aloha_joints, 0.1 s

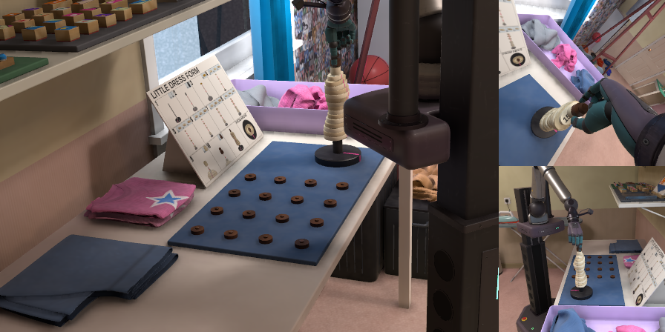R joints 10 28 11 107 115 -24 -95, 580 -52 302, 0 0 -100, 86 -50 0, 20, tips 17 21 125, 15 69 126, 7 44 73, -9 41 65, -21 41 59. Torso joints 792. Base. Camera -1131 863 783, 87 -33 -37, -38 -92 -7
[0.176, 0.497, 0.194, 1.866, 2.000, -0.423, -1.662, 0.21, 0.017, 0.021, 0.125, 0.015, 0.069, 0.126, 0.007, 0.044, 0.073, -0.009, 0.041, 0.065, -0.021, 0.041, 0.059, 0.792, 0.000, 0.000, 0.000]

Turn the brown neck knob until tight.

[0.178, 0.498, 0.196, 1.865, 2.003, -0.424, -1.666, 0.18, 0.001, 0.024, 0.125, 0.029, 0.066, 0.126, 0.007, 0.044, 0.072, -0.009, 0.041, 0.065, -0.021, 0.041, 0.059, 0.793, 0.000, 0.000, 0.000]
